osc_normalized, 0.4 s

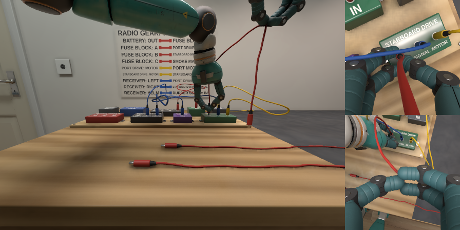R 485 -204 261, 40 13 -91, 27 -96 -2, 0, tips 0 -6 129, 12 3 130, -12 4 130. L 589 -129 65, 30 -25 -92, -48 -87 8, 0, tips 0 6 144, 12 -12 148, -12 1 143. Base. Head 0 13. Camera 190 0 125, 98 0 -22, 0 -100 0

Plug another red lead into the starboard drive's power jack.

[0.000, 0.000, 0.000, 0.000, 0.000, 0.000, 1.00, 0.000, 0.000, 0.000, 0.000, 0.000, 0.000, 0.000, 0.000, 0.000, 0.001, -0.006, -0.060, 0.000, 0.000, 0.000, 1.00, 0.000, 0.000, 0.000, 0.000, 0.000, 0.000, 0.000, 0.000, 0.000, 0.000, 0.000, 0.000, 0.000, 0.000]
